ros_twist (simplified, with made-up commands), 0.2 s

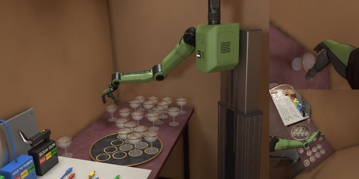R 509 -595 140, -23 -19 -95, 64 -77 0, 94, tips 15 -8 124, 24 101 125, 6 101 125, -10 40 66. Base. Camera 903 1304 774, -28 -92 -28, -95 31 -8

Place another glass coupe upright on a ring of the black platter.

twist: {linear: {x: 0.002, y: -0.041, z: -0.006}, angular: {x: 0.00, y: 0.00, z: 0.00}}
gripper: {position: 0.094}
thumb: {thumb_x: 0.000, thumb_y: 0.000, thumb_z: 0.000}
index: {index_x: 0.000, index_y: 0.000, index_z: 0.000}
middle: {middle_x: 0.000, middle_y: 0.000, middle_z: 0.000}
ring: {ring_x: 0.000, ring_y: 0.000, ring_z: 0.000}
cmd_vel: {linear: {x: 0.000, y: 0.000}, angular: {z: 0.00}}
